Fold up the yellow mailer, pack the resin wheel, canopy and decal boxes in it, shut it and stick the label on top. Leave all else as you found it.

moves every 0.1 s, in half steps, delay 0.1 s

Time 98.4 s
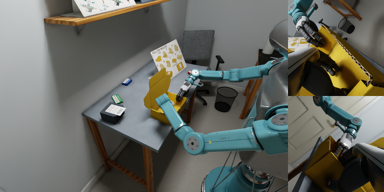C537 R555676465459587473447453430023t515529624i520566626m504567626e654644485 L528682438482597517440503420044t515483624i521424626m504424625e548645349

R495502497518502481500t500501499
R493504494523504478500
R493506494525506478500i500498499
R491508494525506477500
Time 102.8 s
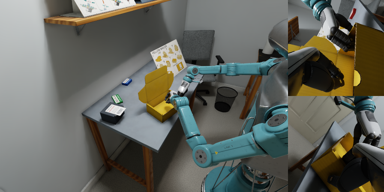C537 R555677465482598500435488425004t515538622i516556624m505556622e647633489 L530666453458578547479542411000t515459625i521448626m504447626e559659342

L530484563522518462500t502485494i499511496m501504497e474466529
L528486555509528455500t500494498i499505498m500501499e460448537
L523490548501530453500t500497499i499504498m500499500e465446544
Rt502526487i503482492 L519492537496528458500t501498499i500503499
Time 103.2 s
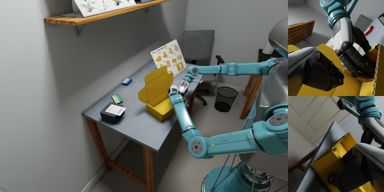C537 R555677465482598500435488425004t515538622i516556624m505556622e647633489 L538663467492579561484559421000t514457624i521448626m504449625e553650351

L517494528495524466500
L513494517498514481500
hold
Lt500497499
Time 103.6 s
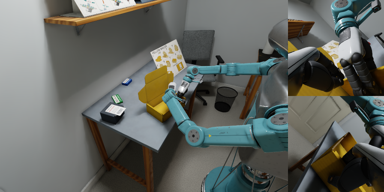C537 R555677465482598500435488425003t515538622i516556624m505556622e647633489 L542662471511580559485560422000t515458624i522448626m504448625e553646358

L498502500500500500500
hold
L500500500
Rt501526488
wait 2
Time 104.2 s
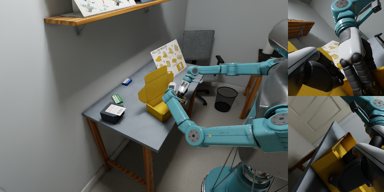C537 R555677465482598500435488425004t515538622i516556624m505556622e647633489 L542662471511580559485560422000t515458624i522448626m504448625e553646358

R502498498
hold
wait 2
R500500500500496500500
R500500500500492500500
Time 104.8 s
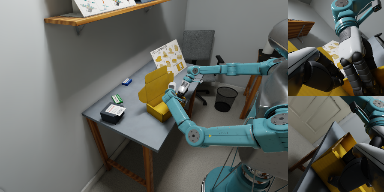C537 R555676465482598500435488425004t515538622i516556624m505556622e647633489 L542662471511580559485560422000t515458624i522448626m504448625e553646358

R500498500500490500500
R500500500500486500500
R498500500500484500500
R498500500500482500500t500526487i503481491m500492495
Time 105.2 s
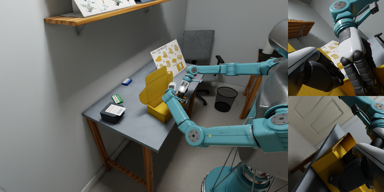C537 R555676465482598499441488420004t515538622i516556624m505556622e646633489 L542662471511580559485560422000t515458624i522448626m504448625e553646358

R500498500500482500500
R502500500500484500500i501483493m500492496
R500500500502490500500i497490496m500491495
R500500500502494500500i497494498
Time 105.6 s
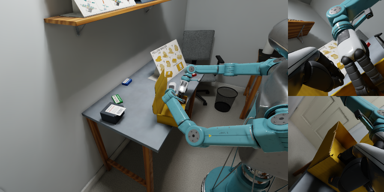C537 R555676465482598496451488413004t512537622i524553623m504558623e643633487 L542662471511580559485560422000t515458624i522448626m504448625e553646358

Rt505527488i497492497
Rt506529487i498488495m501486494
Ri498486494
hold
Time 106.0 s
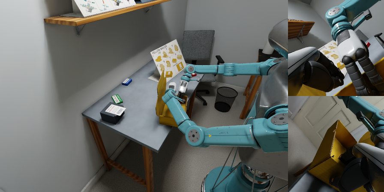C537 R555676465482598496454488412004t511538622i521555624m503558623e642633487 L542662471511580559485560422000t515458624i522448626m504448625e553646358

hold
R500500500500502500500t507530486i499485494
R500500500500506500500 Lt500498499
R500500500500510500500
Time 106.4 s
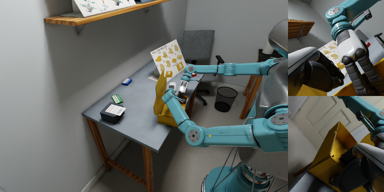C537 R555676465482598497453488413004t511537623i521554625m503558623e642633487 L542662471511580559485560422000t515458624i522448626m504448625e553646358

R500500500500512500500
R500500500500514500500
R500500500500516500500
R500500498500516500500
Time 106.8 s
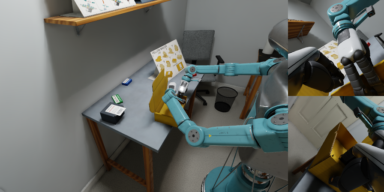C537 R555676465482598498445489417004t512537623i521554625m503557623e644633488 L542662471511580559485560422000t514458624i522449626m504448625e553646358

R500500498500516500500 Lt501497499
R500500500500514502500t508530485e513494507
R500500500500510502500
R500498500500508500500
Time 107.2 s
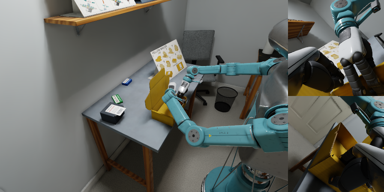C537 R555676465482598500436488424004t512537623i521554625m503557623e647633489 L542662471511580559485560422000t515458624i522449626m504448625e553645358

R500500500
R500500502500502500500
hold
hold
hold
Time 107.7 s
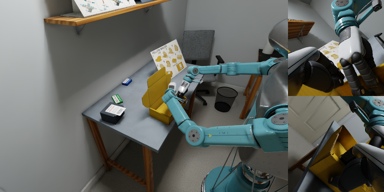C537 R555676465482598501434488426004t513537623i521555625m503557623e648632490 L542662471511580559485560422000t515458624i522449626m504448625e553645358

Rt506524489i499488494m502489494 L502514500500506500500
Rt506520492i499491496m501491495 L505528503500510500500
Rt506517494i500493497m501492496 L505532503
R500502500t505515495i500493498m500493497 L502528502t501495499i499506498m500501500
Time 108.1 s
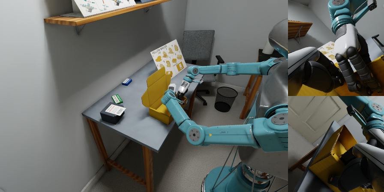C537 R555677465482598501434489426004t514537623i521556625m504557623e648632489 L542665472514580559481560423000t515458624i522449626m504448625e555646359

Rt504513495i500494498m501494497 L500530498498500500500t501495499i499507498
R498500500t504512496m501494498 L500536500
Ri499494498m501495498 L498534500t500496499i499509497
Rt503512496i499495498 L498534500
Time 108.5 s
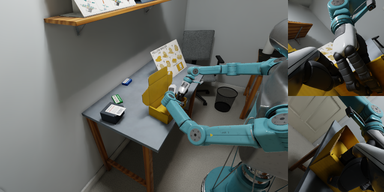C537 R555677465482598501434489426005t515536624i522556625m505556624e648633489 L543667472515579560482562424000t516455623i522448626m504449625e556646360

Rt503513496i499494498m500495498
hold
hold
Rt504521492i499489496m500492496 L496524501493504503500
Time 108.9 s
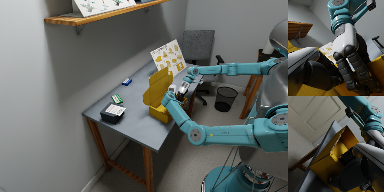C537 R555677465482598501434488426005t515536624i521556625m504556624e648633489 L543667472515578560482562424000t516455623i523447626m504449625e556646360

Rt506532485i499481492m500489494 L496516501495510503500i498509497
R491496502t506533484i499481491m500488494 L491516502
R485498501t506533483i496481491m501487493 L485516501
R477498502 L475516501
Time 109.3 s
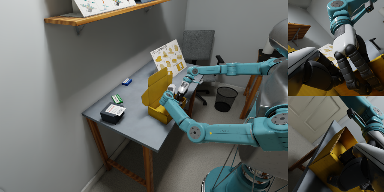C537 R553677464482598500434488426003t515537624i519556625m503556624e646633489 L541666472517579559478561424000t515455623i522448626m504449625e556644363

R471498504i501479490 L469518500
R473498501 L471518500
R482496500 L478516500
R489494502 L486516497
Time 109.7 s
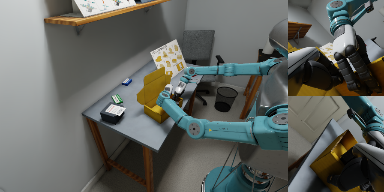C537 R548677465482598501434488426003t516538624i520556626m504556624e641633487 L537666472517579559478561424000t515454623i522448626m504448625e555640366

R496496501
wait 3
Rt504532484
R498498502
hold
hold
R500500502t503525489i499484493m500490495 L496520497
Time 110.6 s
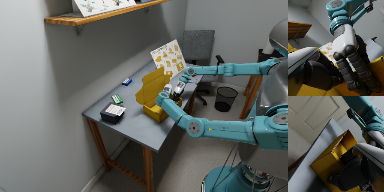C537 R548677465482598501434488426003t516538624i520556626m504556624e641633486 L536666472517579559478561424000t515454623i522448626m504448625e555640366

Rt501509497i500494498m500496498 L496524497
Rt500499500i501500500m500501500
R498498502500502500500i501500500m501500500 L496518499496502501500
R498494500502512498500i500500499m501500500 L497500504496510501500t500501500i499505498m500500499
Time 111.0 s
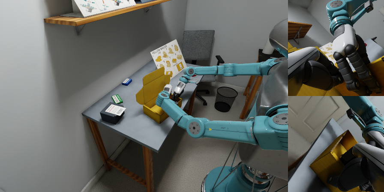C537 R548677465482598501434488426007t516536624i521558626m504557624e641633486 L536666472517579559477561424000t515454623i522448626m504448625e555640366

R498490500503522495500 L497480505496518501500t500503501i499501499m500499500e488448530
R498486498506524493500t500498499i499503499m500503499 L491466494498514500500t500511501i500491500m500492500e476458507
R501484496505520495500t500497500i500505500m500504499 L484460478t501504501i500493502m500498501e470484476
R501478496505512495500t500490500i500510500m499511500 L482466468t501507500i500493499m500494500e471500462
